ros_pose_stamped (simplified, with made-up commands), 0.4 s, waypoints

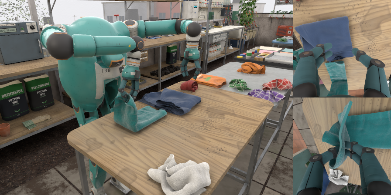R 393 -112 949, 1 -26 -96, 1 96 -26, 1, tips 0 -10 144, 12 9 145, -12 8 145. L 456 280 982, -1 0 -100, 99 -15 -1, 50, tips 0 34 146, 12 -33 147, -12 -33 147. Base. Camera 1053 -655 1317, -65 65 -39, 71 70 -1
right_pose: {position: {x: 0.3926, y: -0.1123, z: 0.9492}, orientation: {x: 0.003, y: 0.991, z: -0.133, w: 0.004}}
right_gripper: {position: 0.0014}
right_thumb: {thumb_x: 0.0000, thumb_y: -0.0098, thumb_z: 0.1436}
right_index: {index_x: 0.0115, index_y: 0.0091, index_z: 0.1446}
right_middle: {middle_x: -0.0115, middle_y: 0.0083, middle_z: 0.1445}
left_pose: {position: {x: 0.4559, y: 0.2799, z: 0.9820}, orientation: {x: -0.759, y: -0.651, z: 0.001, w: 0.003}}
left_gripper: {position: 0.0501}
left_thumb: {thumb_x: 0.0000, thumb_y: 0.0342, thumb_z: 0.1457}
left_index: {index_x: 0.0115, index_y: -0.0330, index_z: 0.1470}
left_middle: {middle_x: -0.0115, middle_y: -0.0330, middle_z: 0.1468}
base: {forward: 0.0000, left: 0.0000, turn_left: 0.000}

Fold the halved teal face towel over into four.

right_pose: {position: {x: 0.3913, y: -0.0826, z: 0.9462}, orientation: {x: 0.002, y: 0.992, z: -0.128, w: 0.002}}
right_gripper: {position: 0.0000}
right_thumb: {thumb_x: 0.0000, thumb_y: 0.0099, thumb_z: 0.1328}
right_index: {index_x: 0.0115, index_y: -0.0047, index_z: 0.1386}
right_middle: {middle_x: -0.0115, middle_y: -0.0057, middle_z: 0.1378}
left_pose: {position: {x: 0.4560, y: 0.2801, z: 0.9822}, orientation: {x: -0.759, y: -0.651, z: -0.002, w: 0.000}}
left_gripper: {position: 0.0506}
left_thumb: {thumb_x: 0.0000, thumb_y: 0.0345, thumb_z: 0.1457}
left_index: {index_x: 0.0115, index_y: -0.0333, index_z: 0.1470}
left_middle: {middle_x: -0.0115, middle_y: -0.0333, middle_z: 0.1469}
base: {forward: -0.0008, left: -0.0004, turn_left: 0.000}
